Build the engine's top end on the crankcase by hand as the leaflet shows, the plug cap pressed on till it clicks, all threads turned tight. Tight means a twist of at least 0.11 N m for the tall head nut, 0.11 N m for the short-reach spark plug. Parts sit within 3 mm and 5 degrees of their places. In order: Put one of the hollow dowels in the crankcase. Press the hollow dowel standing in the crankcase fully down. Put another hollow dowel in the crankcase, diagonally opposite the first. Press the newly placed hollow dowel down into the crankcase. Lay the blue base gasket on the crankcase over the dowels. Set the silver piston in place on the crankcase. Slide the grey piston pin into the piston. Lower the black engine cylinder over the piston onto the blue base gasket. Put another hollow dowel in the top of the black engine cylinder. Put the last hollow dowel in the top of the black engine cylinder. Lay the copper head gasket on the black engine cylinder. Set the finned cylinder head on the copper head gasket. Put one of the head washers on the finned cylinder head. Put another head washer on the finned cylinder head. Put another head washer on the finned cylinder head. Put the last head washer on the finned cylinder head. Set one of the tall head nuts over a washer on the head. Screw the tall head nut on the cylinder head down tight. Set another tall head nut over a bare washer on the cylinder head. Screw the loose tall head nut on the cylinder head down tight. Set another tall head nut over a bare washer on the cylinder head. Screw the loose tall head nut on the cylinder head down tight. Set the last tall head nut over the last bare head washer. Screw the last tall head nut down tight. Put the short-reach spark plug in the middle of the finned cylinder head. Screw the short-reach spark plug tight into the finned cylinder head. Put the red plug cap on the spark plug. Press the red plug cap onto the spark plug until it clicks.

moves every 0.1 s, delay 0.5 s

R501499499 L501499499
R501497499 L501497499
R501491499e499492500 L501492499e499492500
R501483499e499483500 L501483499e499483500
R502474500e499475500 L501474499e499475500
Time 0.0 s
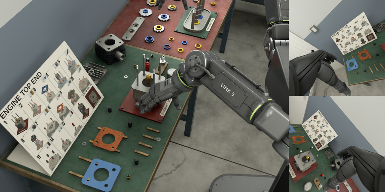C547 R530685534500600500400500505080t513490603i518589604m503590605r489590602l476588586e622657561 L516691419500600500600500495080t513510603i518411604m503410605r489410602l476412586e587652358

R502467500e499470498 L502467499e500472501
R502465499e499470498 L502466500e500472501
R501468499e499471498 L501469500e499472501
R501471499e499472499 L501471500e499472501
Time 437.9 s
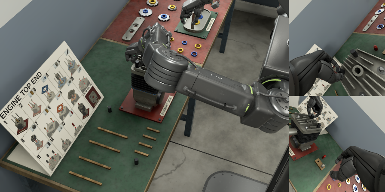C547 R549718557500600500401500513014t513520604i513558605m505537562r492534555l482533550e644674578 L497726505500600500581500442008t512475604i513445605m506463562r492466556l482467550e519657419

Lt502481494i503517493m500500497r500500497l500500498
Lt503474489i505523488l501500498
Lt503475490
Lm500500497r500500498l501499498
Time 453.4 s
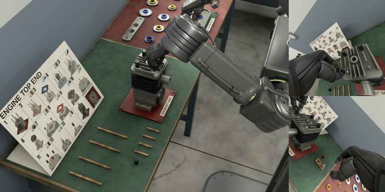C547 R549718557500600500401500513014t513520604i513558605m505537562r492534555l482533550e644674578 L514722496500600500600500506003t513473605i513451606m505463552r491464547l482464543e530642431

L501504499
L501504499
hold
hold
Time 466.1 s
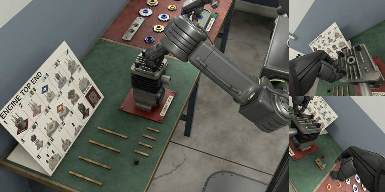C547 R549718557500600499401500513014t513520604i513558605m505537562r492534555l482533550e644674578 L513725498499600499600501506004t511474605i514452606m505463558r491466552l482465547e530644434

Lt495499500i504500500
Lt495501500i504498500
Lt498502500i502497500
Lt503505500i497495500
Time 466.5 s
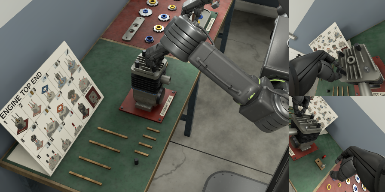C547 R549718557500600499401500513014t513520604i513558605m505537562r492534555l482533550e644674578 L513725498499600499600501506001t508472605i518453606m505463558r491466552l482465547e530644434

Lt509506500i492495500
Lt511505500i489496500
Lt509501499i493500499
Lt504494498i497506498
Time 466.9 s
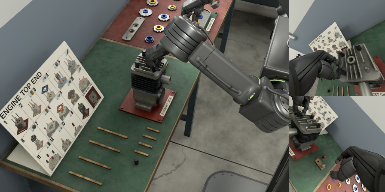C547 R549718557500600500401500513014t513520604i513558605m505537562r492534555l482533550e644673578 L513725498499600499600501506000t502471605i523453606m505463558r491466552l482465547e530644434

Lt502488497i501512497
Lt501485497i502514497
Lt498487497
Lt497487497i502513496
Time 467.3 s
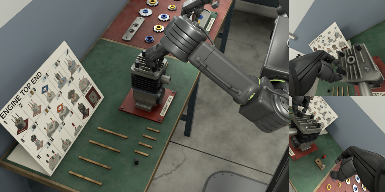C547 R549718557500600500401500513014t513520604i513558605m505537562r492534555l482533550e644674578 L513725498499600499600501506009t510477605i516448606m505463558r491466552l482465547e530644434

Lt498486496i503513495
hold
Lt500485496
Lt501485496i501513495
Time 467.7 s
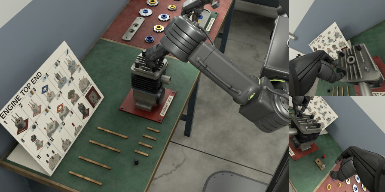C547 R549718557500600500401500513014t513520604i513558605m505537562r492534555l482533550e644674578 L513725498499600499600501506004t514474605i513451605m505463558r491466552l482465547e530644434

Lt502484497
Li500513496
hold
Lt497498500i504501500
